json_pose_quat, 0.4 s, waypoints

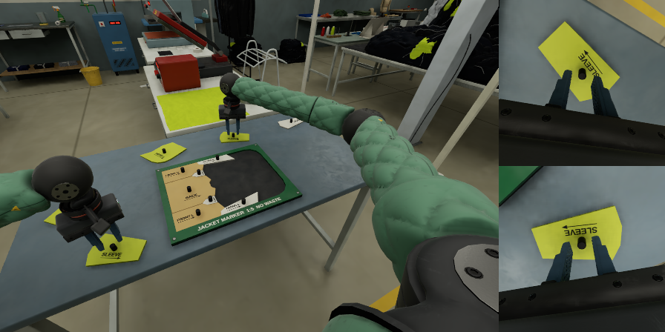R 917 -400 27, 0 0 -100, 40 92 0, 30. L 569 112 41, 0 0 -100, -14 99 0, 30. Base. Camera 138 -43 528, 67 -38 -63, -49 -87 0
{"right": {"position": [0.917, -0.400, 0.027], "rotation": [0.000, -0.206, -0.979, -0.002], "gripper": 0.030}, "left": {"position": [0.569, 0.112, 0.041], "rotation": [0.001, 0.070, -0.998, -0.002], "gripper": 0.030}, "base": [0.000, 0.000, 0.000]}

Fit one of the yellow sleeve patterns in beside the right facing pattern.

{"right": {"position": [0.918, -0.400, 0.015]}}
